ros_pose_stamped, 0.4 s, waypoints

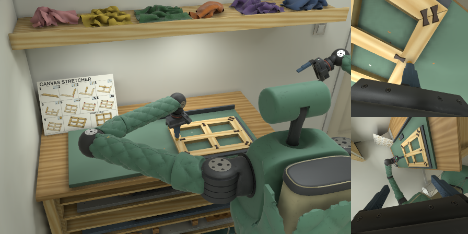R 630 -420 361, 3 86 -50, -10 -50 -86, 110. L 701 222 77, 0 0 -100, -26 97 0, 0. Base. Camera -743 615 1168, 81 -22 -55, -25 -97 0
right_pose: {position: {x: 0.6305, y: -0.4197, z: 0.3605}, orientation: {x: -0.865, y: 0.053, z: 0.011, w: 0.498}}
right_gripper: {position: 0.1100}
left_pose: {position: {x: 0.7007, y: 0.2219, z: 0.0771}, orientation: {x: -0.130, y: 0.991, z: 0.000, w: 0.001}}
left_gripper: {position: 0.0000}
base: {forward: 0.0000, left: 0.0000, turn_left: 0.000}

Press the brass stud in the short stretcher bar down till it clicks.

right_pose: {position: {x: 0.6306, y: -0.4197, z: 0.3605}, orientation: {x: -0.866, y: 0.053, z: 0.011, w: 0.497}}
left_pose: {position: {x: 0.7011, y: 0.2214, z: 0.0706}, orientation: {x: -0.131, y: 0.991, z: 0.000, w: 0.001}}
left_gripper: {position: 0.0003}
